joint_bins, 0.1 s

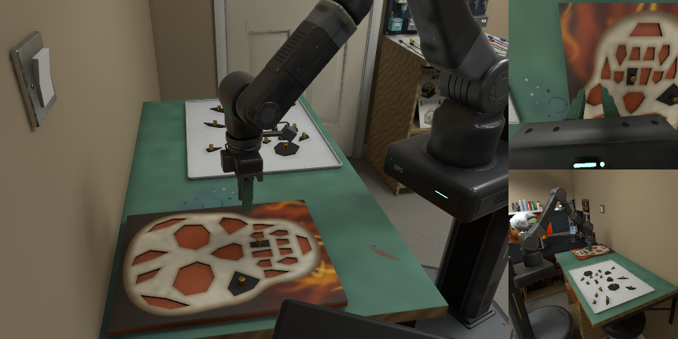R joints 4 50 84 0 46 11, 578 -99 69, 0 0 -100, 26 96 0, 27. Torso joints 465. Base. Camera 911 547 571, -41 -75 -51, -88 48 0

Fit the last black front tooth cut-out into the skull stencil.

139 126 133 129 125 127 62 128 128 128 128
